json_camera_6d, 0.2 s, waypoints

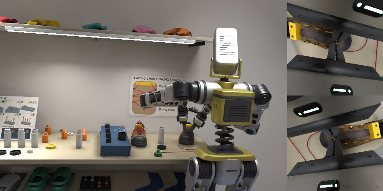R 315 248 1838, -51 78 35, 21 -29 94, 4. L 284 244 1843, 15 95 26, -21 29 -94, 5. Base. Camera 554, 6 -99 -13
{"right": {"position": [0.315, 0.248, 1.838], "rotation": [-0.834, -0.552, 0.017, 0.208, -0.285, 0.936], "gripper": 0.004}, "left": {"position": [0.284, 0.244, 1.843], "rotation": [0.967, -0.082, -0.240, -0.207, 0.285, -0.936], "gripper": 0.005}, "base": [0.000, 0.000, 0.000]}

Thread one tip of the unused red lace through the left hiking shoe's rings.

{"right": {"position": [0.316, 0.248, 1.838], "rotation": [-0.834, -0.552, 0.016, 0.207, -0.285, 0.936], "gripper": 0.000}, "left": {"position": [0.284, 0.244, 1.843], "rotation": [0.967, -0.083, -0.240, -0.208, 0.286, -0.936], "gripper": 0.019}, "base": [0.000, 0.000, 0.000]}
